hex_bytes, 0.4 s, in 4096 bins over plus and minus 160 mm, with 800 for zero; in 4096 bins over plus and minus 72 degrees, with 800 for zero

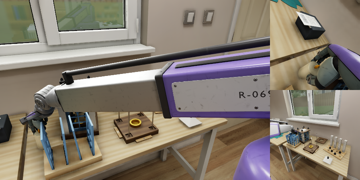R -390 486 565, 0 100 0, -83 0 56, 32, tips 15 19 122, 23 67 123, 6 66 123, -9 29 71, -16 30 61. Base. Camera 550, 0 44 90, 100 -1 0

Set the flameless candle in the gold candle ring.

7DB7AA51C800800800D087FF8157F48077EC7FE8008008008037FC7CA7F78107E0800800800
